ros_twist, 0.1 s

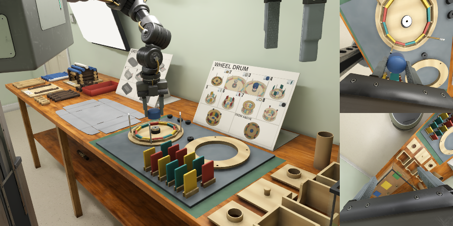R 540 -283 472, 0 0 -100, 0 100 0, 110. L 345 351 151, -1 0 -100, 100 7 -1, 48. Base. Camera 319 -732 552, 7 93 -35, 99 -10 -6

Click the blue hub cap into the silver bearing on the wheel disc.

right_twist: {linear: {x: 0.000, y: 0.000, z: 0.000}, angular: {x: 0.00, y: 0.00, z: 0.00}}
right_gripper: {position: 0.110}
left_twist: {linear: {x: 0.001, y: 0.179, z: 0.002}, angular: {x: 0.01, y: -0.06, z: -0.67}}
left_gripper: {position: 0.038}
cmd_vel: {linear: {x: 0.000, y: 0.000}, angular: {z: 0.00}}
